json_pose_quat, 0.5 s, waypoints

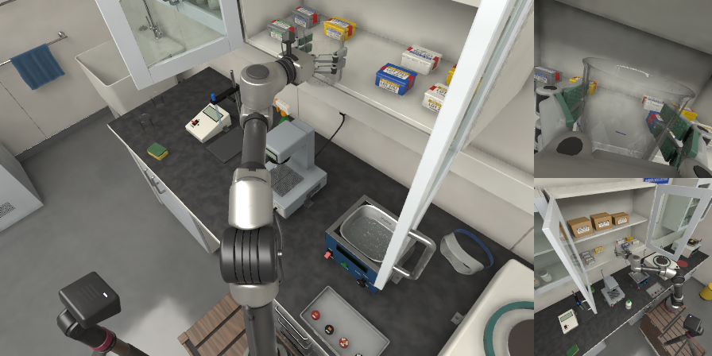R 877 285 725, 100 0 -8, 0 -100 0, 106. Camera 231 -255 1219, 37 52 -77, 73 -67 -10
{"arm": {"position": [0.877, 0.285, 0.725], "rotation": [0.000, -0.736, 0.001, -0.677], "gripper": 0.106}}

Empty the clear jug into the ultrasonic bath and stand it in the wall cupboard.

{"arm": {"position": [0.975, 0.285, 0.714], "rotation": [0.001, -0.734, 0.001, -0.679], "gripper": 0.094}}
